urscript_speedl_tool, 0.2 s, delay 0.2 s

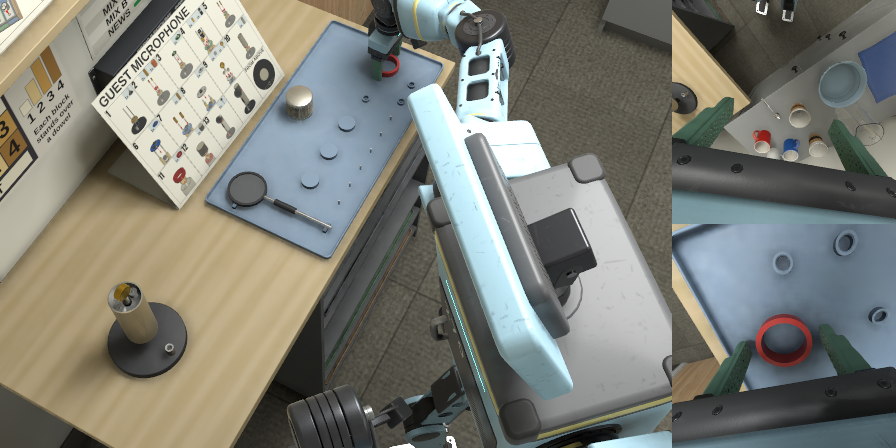R 126 1440 1248, 1 100 0, -50 0 -86, 80. L -2 1010 222, 0 100 0, 24 0 -97, 110. Base. Camera 1464, 1 87 49, 100 -1 0

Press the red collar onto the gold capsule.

speedl(in_tool([0.000, 0.000, 0.000, 0.00, 0.00, 0.00]), a=5) # right
rq_move(163) # right
speedl(in_tool([0.000, 0.000, 0.000, 0.00, 0.00, 0.00]), a=5) # left
rq_move(0) # left
set_base([0.000, 0.000, 0.00])
